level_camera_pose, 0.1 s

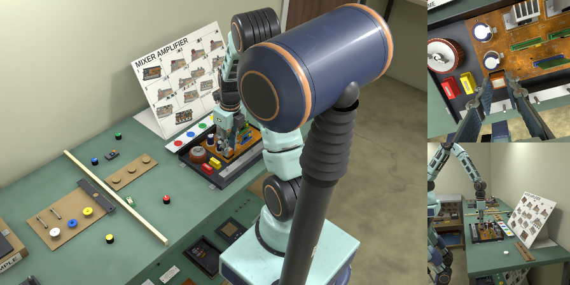R 58 1004 1050, 1 100 0, 71 -1 71, 25. Base. Camera 1904, 0 68 73, 100 -1 0
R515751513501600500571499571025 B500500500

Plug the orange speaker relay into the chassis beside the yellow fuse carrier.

R515749513501600499571500571000
